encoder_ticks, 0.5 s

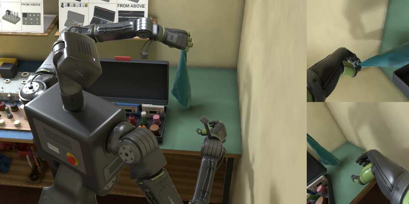R joints -15 38 15 131 54 -49 62, 431 -247 942, 38 77 -51, 90 -43 1, 45, tips 15 17 124, 21 77 125, 4 77 125, -13 77 122, -28 79 110. L joints 101 21 -85 84 68 -48 -27, 633 -23 1133, 76 9 -64, -12 99 -1, 0, tips 15 -45 121, 22 -56 125, 4 -54 123, -12 -52 122, -28 -54 109. Torso joints 401. Base. Camera -543 -721 1953, 62 46 -63, 57 -82 -4
1878,2484,2220,3538,2658,1485,2752,45,15,17,124,21,77,125,4,77,125,-13,77,122,-28,79,110,3194,2292,1083,3007,2824,1505,1744,0,15,-45,121,22,-56,125,4,-54,123,-12,-52,122,-28,-54,109,401,0,0,2048

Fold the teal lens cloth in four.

1824,2500,2255,3523,2718,1526,2700,45,15,17,124,21,77,125,4,77,125,-13,78,122,-28,80,110,3165,2269,1070,3014,2789,1518,1787,0,17,-57,116,21,-47,121,4,-52,122,-12,-52,122,-28,-54,109,401,0,0,2048
